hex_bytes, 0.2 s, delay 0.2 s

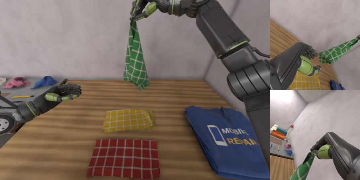R -6 13 501, -73 63 27, -59 -78 22, 0, tips 14 43 125, 22 48 125, 4 50 125, -13 47 121, -28 49 109. L -247 261 345, 96 6 26, 26 1 -97, 34, tips 15 -22 124, 21 -71 126, 4 -71 125, -13 -72 122, -28 -74 109. Base. Head 0 36. Camera 1294, 0 59 81, 100 1 0

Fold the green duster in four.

818813811800800800FFF8008008008008008008008008008008008008008008007FB8047E2800800800A53800800800800800800800800800800800800800800800688A35802800800
